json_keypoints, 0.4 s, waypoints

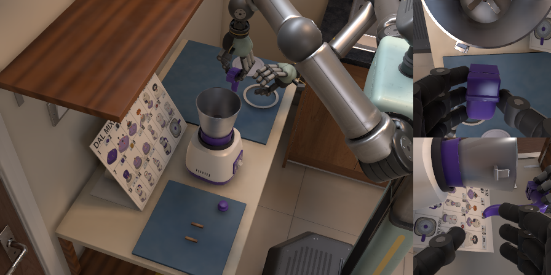R 456 -167 242, 63 78 -1, 0 2 100, 33, tips 0 -26 145, 23 25 147, 0 25 147, -23 25 147. L 532 -76 351, 0 0 -100, 99 -13 0, 23, tips 0 21 144, 23 -20 146, 0 -20 146, -23 -19 146. Base. Camera 289 1053 1291, 18 -65 -74, -95 -32 5
{"right": {"points": [380.7, -260.0, 243.4, 456.1, -167.1, 215.3, 456.0, -166.2, 268.7], "thumb": [0.0, -26.3, 144.9], "index": [23.0, 25.0, 146.8], "middle": [0.0, 24.9, 146.8], "ring": [-23.0, 24.8, 146.6]}, "left": {"points": [531.8, -75.6, 471.3, 553.8, -78.8, 351.4, 510.7, -73.0, 351.2], "thumb": [0.0, 20.8, 144.0], "index": [23.0, -19.7, 145.7], "middle": [0.0, -20.4, 146.3], "ring": [-23.0, -19.3, 145.8]}, "base": [0.0, 0.0, 0.000]}

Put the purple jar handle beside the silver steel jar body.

{"right": {"points": [382.1, -260.5, 243.9, 457.4, -167.6, 215.3, 457.3, -166.5, 269.2], "thumb": [0.0, -27.3, 144.7], "index": [23.0, 24.6, 146.8], "middle": [0.0, 24.2, 146.7], "ring": [-23.0, 24.9, 146.5]}, "left": {"points": [532.9, -75.0, 446.0, 547.6, -76.9, 326.1, 519.3, -73.5, 326.0], "thumb": [0.0, -8.0, 130.1], "index": [23.0, -3.8, 140.1], "middle": [0.0, -1.4, 139.6], "ring": [-23.0, -3.3, 140.1]}, "base": [0.0, -0.1, 0.000]}
